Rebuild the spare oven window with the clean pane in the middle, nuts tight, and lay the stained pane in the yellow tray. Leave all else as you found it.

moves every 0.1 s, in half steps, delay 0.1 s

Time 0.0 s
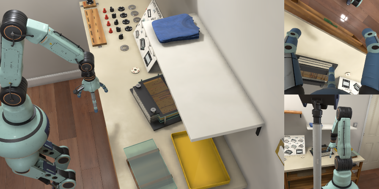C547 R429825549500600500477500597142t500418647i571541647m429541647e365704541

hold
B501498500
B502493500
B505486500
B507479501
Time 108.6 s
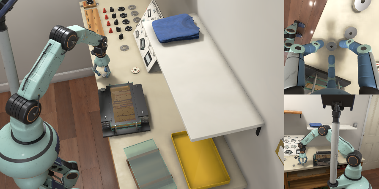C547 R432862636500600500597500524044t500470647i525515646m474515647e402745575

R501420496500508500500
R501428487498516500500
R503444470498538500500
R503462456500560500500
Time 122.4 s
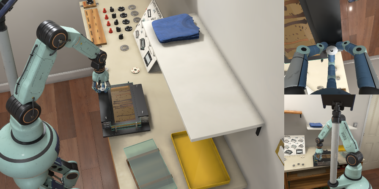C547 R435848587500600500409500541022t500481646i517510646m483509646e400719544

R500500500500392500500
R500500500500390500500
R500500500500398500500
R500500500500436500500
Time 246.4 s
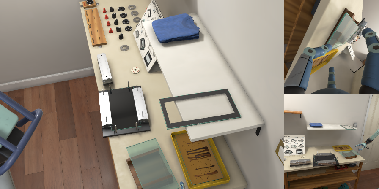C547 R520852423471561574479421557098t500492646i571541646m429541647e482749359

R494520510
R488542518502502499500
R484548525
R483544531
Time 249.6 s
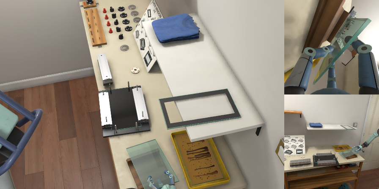C547 R510854446468538587487408536041t500498643i535520652m463521652e484760370

Rt500493505i485491496m513492498
Rt500486505i485489495m513491497
Rt500488500i486489494m513491496
Rt500488501i489493497m512493497
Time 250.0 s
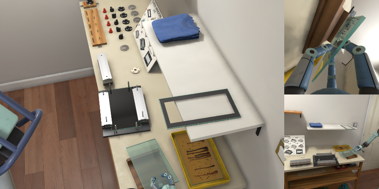C547 R510854446468538587487408536020t500490649i518510648m480512650e484760370

R500496500507500502500t500492500m509495498
R500490500516500506500t500504497i498500501m505498499
R501488502520500507500t500519492
R501490502523500509500t500525488
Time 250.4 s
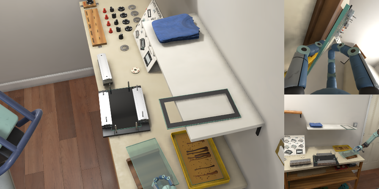C547 R510853446467533589489405531012t500476650i508504646m491505647e485762369

R501490502523500509500t500522489
R498490501523500509500t500518492m499499500
R499488502522500507500t500514495i501497500m499497500
R501490502523500509500t500512497i501494499m498493499
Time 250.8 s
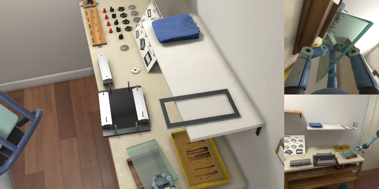C547 R510850447466516593495401515004t500493644i508508647m492508647e487768369

R499490502521500509500t500510499i501490499m499490499
R499490504519500508500t500507499i501486498m499486498
R498480501514500505500t500506497i500485496m500485496
R500470494
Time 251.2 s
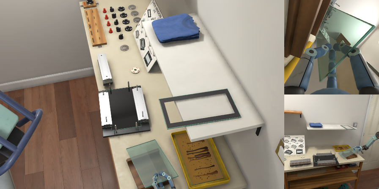C547 R510848448465500594500400501006t500490649i510506648m490506648e488774370

R503458489
R503454487
R505448486504500501500
R504446484
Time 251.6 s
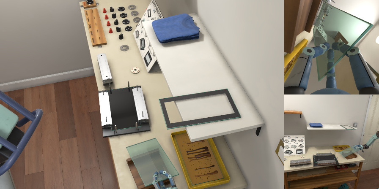C547 R511840446466499594501400499007t500487649i510503647m490503647e487768368

R506438484
R506432484
R503426489
R501420496
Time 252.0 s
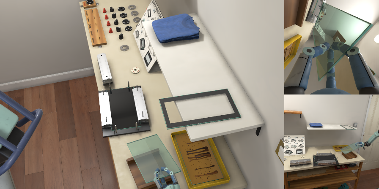C547 R512827443466498594501400498008t500486649i510502647m490502647e485758365

R500438500
R498470501
R500490500
hold
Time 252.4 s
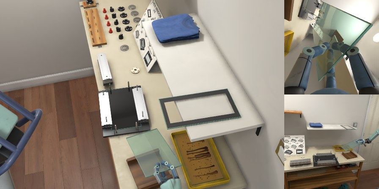C547 R512815442466498594501400498008t500486649i510502647m490502647e481749363

hold
R500498500504500501500
B500502500
B499505500
B498510500
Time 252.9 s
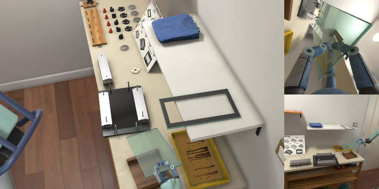C547 R512814442466498594501400498008t500486649i510502647m490502647e481749363

B498515500
R497498503504500501500 B497520500
B497524500
B496528500
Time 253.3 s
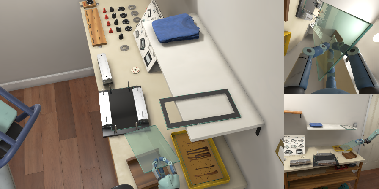C547 R510814448466497594501400497008t500486649i510502647m490502647e479749369

B495531500
B495533500
B495535500
B495537500
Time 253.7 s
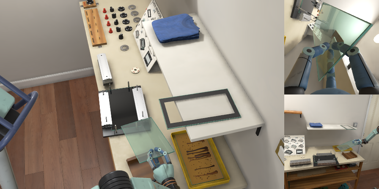C547 R505814459466497594501400497008t500486649i510502647m489502647e474749381

B495536500
B495536500
R501498496 B495536500
B495535500
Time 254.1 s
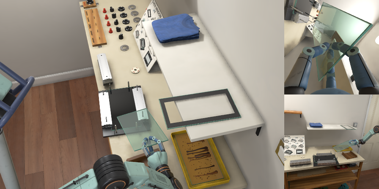C547 R499814476466497594501400497008t500486649i510502647m490502647e468749397

B495533500
B495530500
B496526501
B497522501
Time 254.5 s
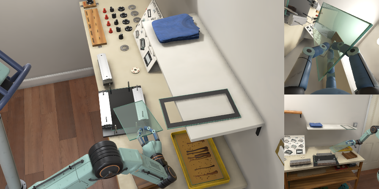C547 R493815490466497594501400497008t500486649i510502647m489502647e463750410

B498519500
B498515499
B498509500
B499504500
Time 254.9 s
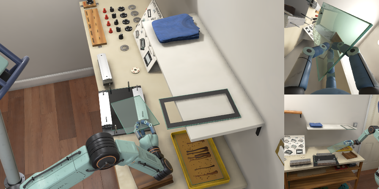C547 R490815498466497594501400497008t500486649i510502647m489502647e460750418

hold
hold
hold
hold
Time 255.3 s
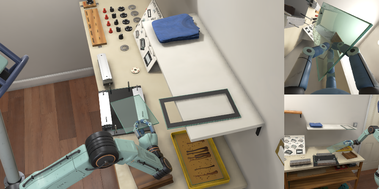C547 R490814498466497594501400497008t500486649i510502647m489502647e459750419

R485500531502504501500
R471502563502510501500
R461504582502512501500
R457504590502514501500
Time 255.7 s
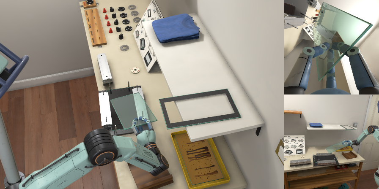C547 R487815505469498595501400498008t500486649i510502647m489502647e457748423

R456504594502516501500
R456506594502516501500
R459510589502514501500
R464516577502512501500
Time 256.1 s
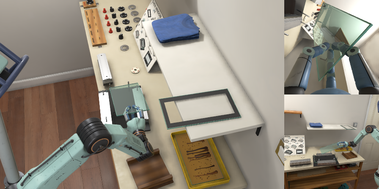C547 R478816525479498598501400498008t500486649i510502647m489502647e451747434

R475522554504508501500
R482526536504506501500
R492522517
R497516505
